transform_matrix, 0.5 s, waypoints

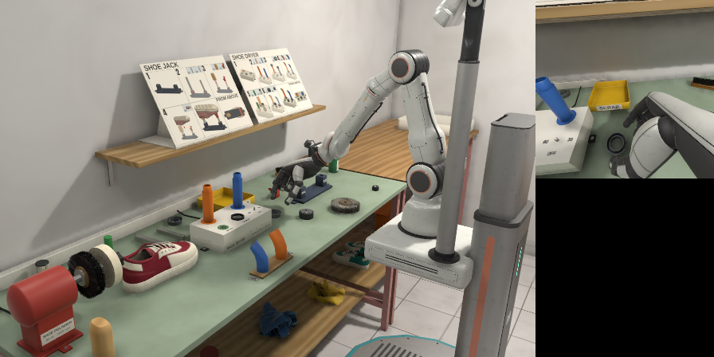R 602 64 73, 10 58 -81, 95 -30 -10, 44, tips 21 21 176, 22 112 178, 9 62 105, -14 57 94, -31 55 85. Base. Camera -458 1506 762, 58 -75 -32, -79 -62 0
matrix: 0.297 0.950 0.101 0.602 0.758 -0.298 0.580 0.064 0.581 -0.096 -0.808 0.073; gripper: 0.044; thumb: 0.021 0.021 0.176; index: 0.022 0.112 0.178; middle: 0.009 0.062 0.105; ring: -0.014 0.057 0.094; little: -0.031 0.055 0.085
base: 0.000 0.000 0.000

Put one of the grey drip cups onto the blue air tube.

matrix: 0.215 0.955 0.204 0.596 0.733 -0.296 0.613 0.068 0.645 0.017 -0.764 0.054; little: -0.030 0.055 0.085
